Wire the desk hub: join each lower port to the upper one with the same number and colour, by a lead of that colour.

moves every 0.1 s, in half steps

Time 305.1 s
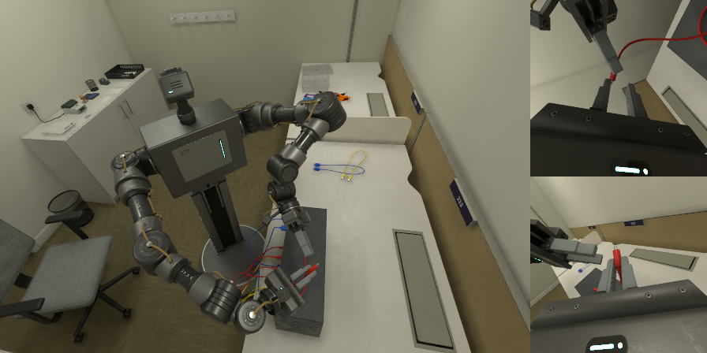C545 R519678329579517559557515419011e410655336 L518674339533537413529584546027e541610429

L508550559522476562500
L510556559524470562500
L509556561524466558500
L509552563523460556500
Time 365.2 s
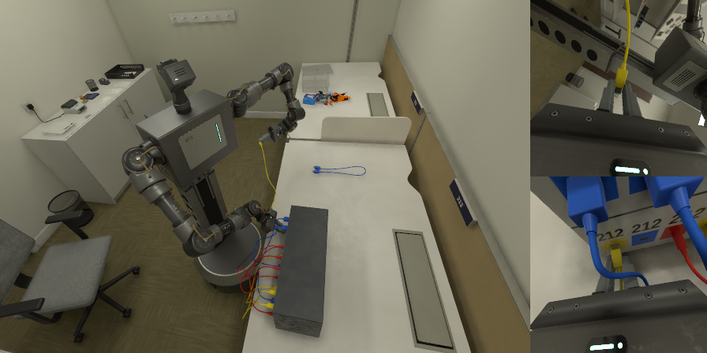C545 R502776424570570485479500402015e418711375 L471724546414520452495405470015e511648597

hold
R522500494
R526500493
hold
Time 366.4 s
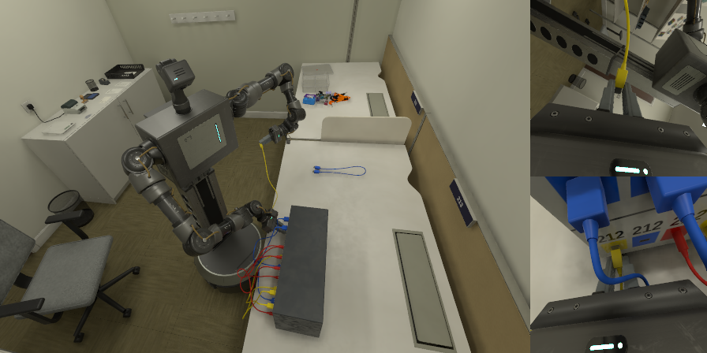C545 R502776424569571485480500402015e417712376 L473725540415523453491405471015e512649597

L544510399494506480500
L551510384491508476500
L553512376489510473500
L555512375488512469500
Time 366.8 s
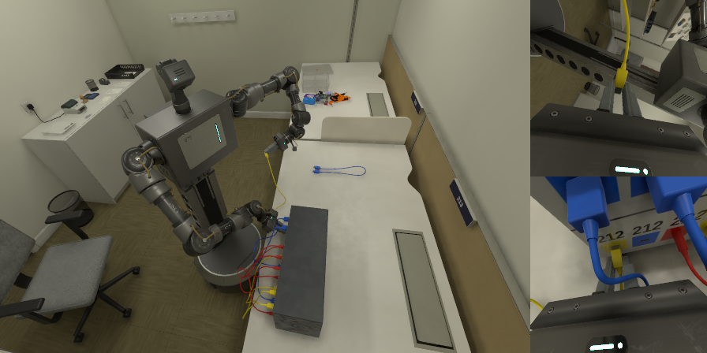C545 R502776424569571486480500402015e417712376 L480726522416533457476406476015e519652590

L555512375488512469500
L555510375489512467500
L557510375489514467500e566510412
L557510377487516465500e565506403
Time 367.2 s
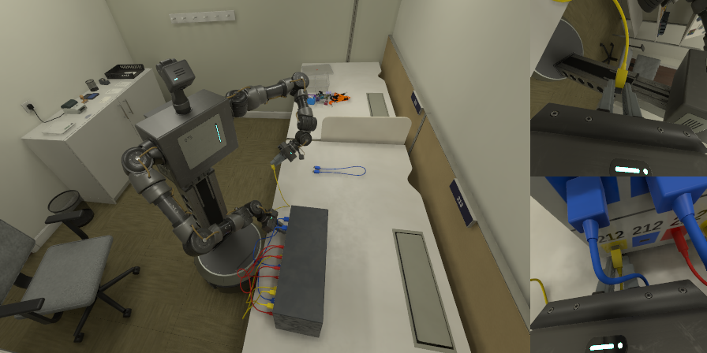C545 R502776424569571485480500402015e417712376 L491728495422549462451413488015e531655576

L559510378487518465500e561496394
L556508381487520465500e553498393
L560506380486522462500e549490386
L560504382486524462500
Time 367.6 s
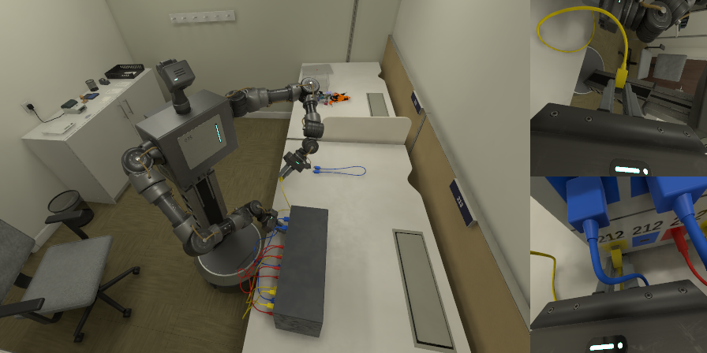C545 R502776424569571485480500402015e417712375 L501729472431564467431428504015e542655555

L561504384486526462500
L561502386486528460500
L563498387486530460500
L564496391488532461500
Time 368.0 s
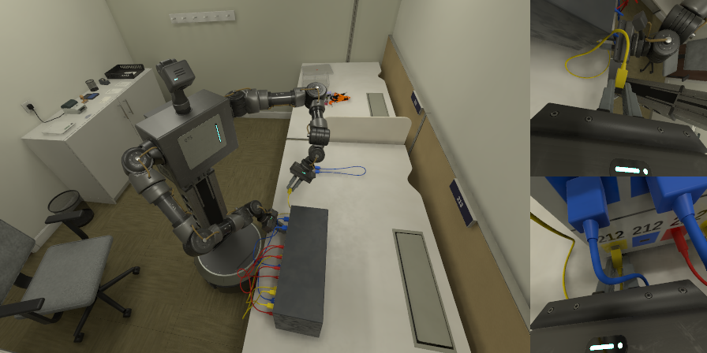C545 R502776424569571485480500402015e417712376 L511728450443578473418449525015e548651531

L566492391488534459500
L569490396488538459500e492446374
L570486400488540459500
L573480405490542461500
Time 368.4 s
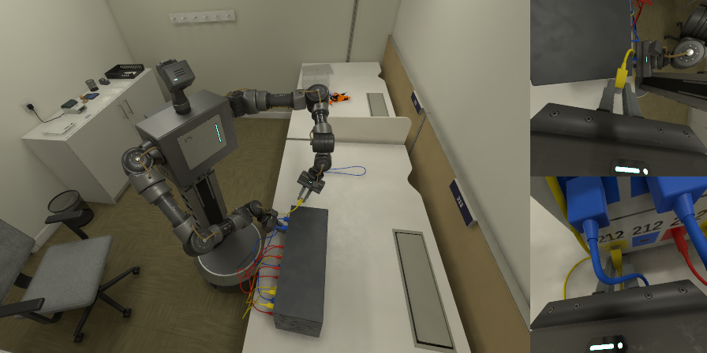C545 R502776424569571485480500402015e417712376 L521726433458588478416471546015e547641507

L574474411492546461500
L575466424493550464500
L577460437495552466500
L578458461495556474500
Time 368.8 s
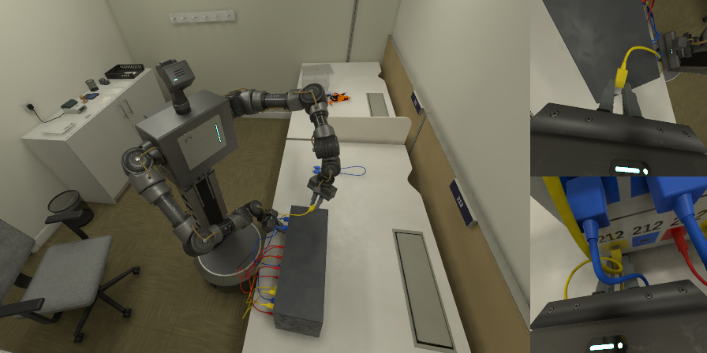C545 R502776424569571485480500402015e417712376 L534719418474595485431493572015e540631486

L573462485496558481500
L554498503496546491500
L532538511496530499500
L516568510499514504500
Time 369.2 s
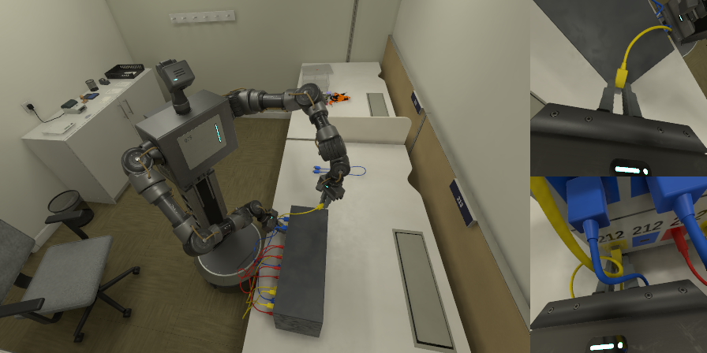C545 R502776424569571485480500402015e417712376 L544718417478597490457500591015e536627479

L509574504
L506570499
L504560499
L506538499
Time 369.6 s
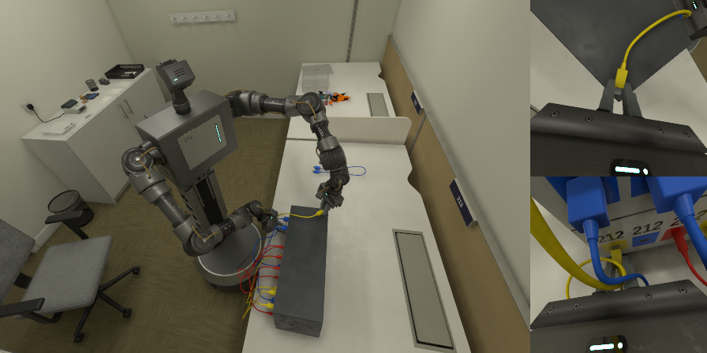C545 R502776424569571485480500402015e417712376 L544730417477597490458499591015e537635477

hold
hold
hold
hold
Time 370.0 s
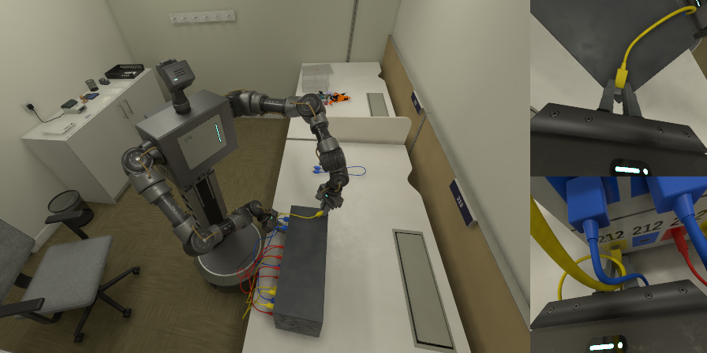C545 R502776424569571485480500402015e417712376 L544731417477597490458500591015e537636477

hold
L508506500
L511508498
L513510499
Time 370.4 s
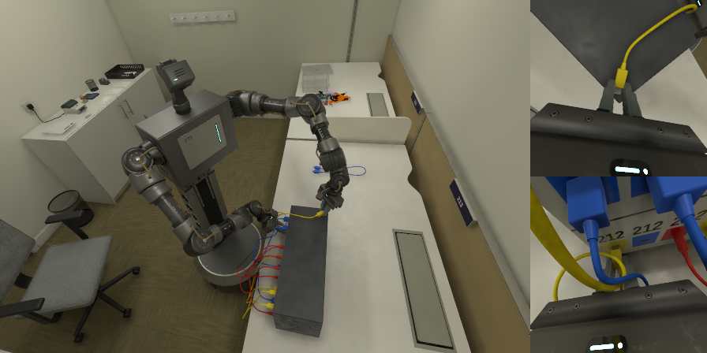C545 R502776424569571485480500402015e417712376 L545731417477597490458500591015e537636477

hold
hold
hold
hold
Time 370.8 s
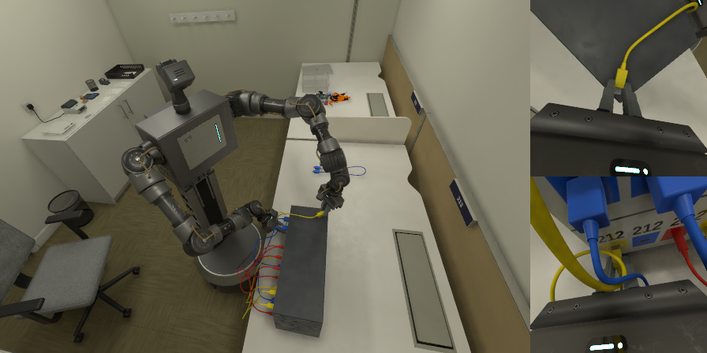C545 R502776424569571485480500402015e417712376 L545731417477597490458500591015e537637477

L508512500
L508518500
L508522500
L508528500
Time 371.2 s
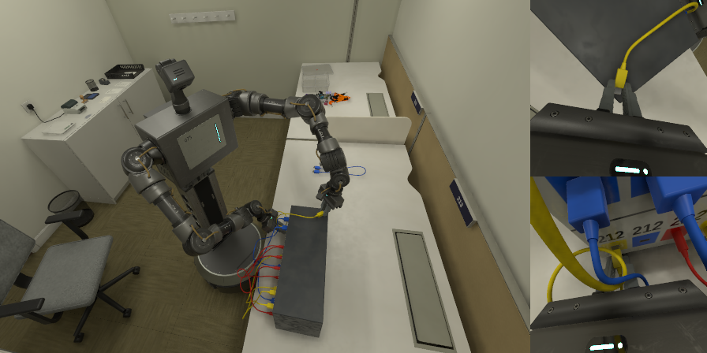C545 R502776424569571485480500402015e417712376 L545731417477597489458500591015e537637477

L508530500
L508532500
hold
hold
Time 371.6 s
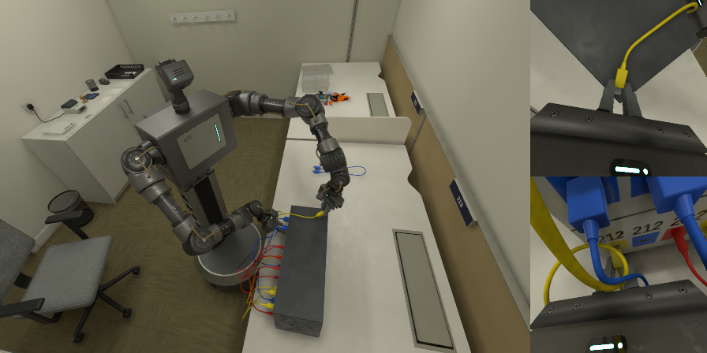C545 R502776424569571485480500402015e417712376 L545731417477597489458500591015e537637477

hold
R532502493 L508534500
R536500493500500492500
R539500492
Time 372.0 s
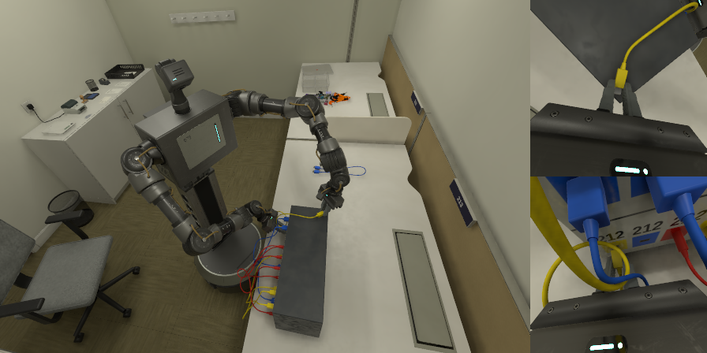C545 R502776424569570485480500402015e418712376 L545731417477597489458500591015e537637477

R541500490500500492500
R543500491
hold
hold
hold
R543500491
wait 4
R543496491501500494500
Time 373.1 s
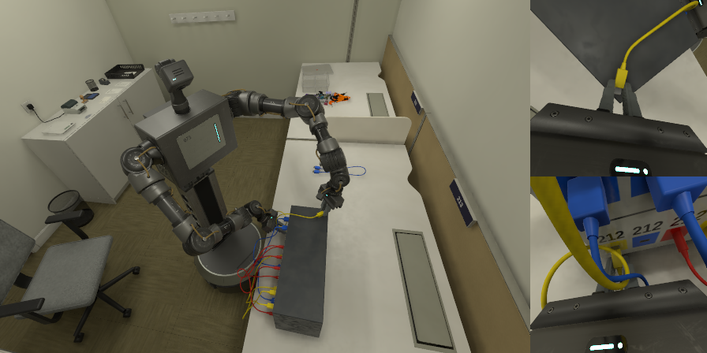C545 R502776424570570485480500402015e418711376 L545731417477597489458500591015e537637477

R541494490
R539492492 L508536500
R530492494
R534490493 L508534500
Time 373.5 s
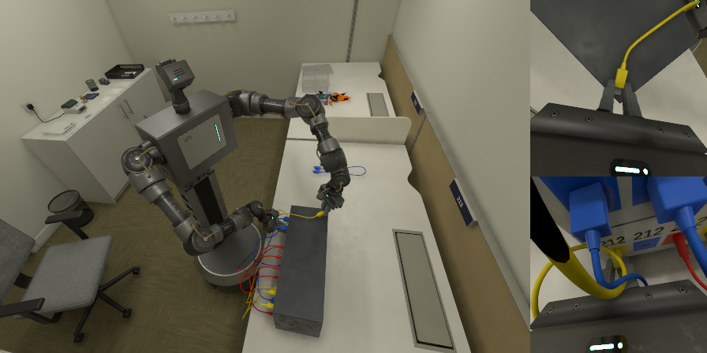C545 R504775424570570486480500402015e418711376 L545731417476597489458500591015e537637477

R536490493
R539490492
R539490492
hold
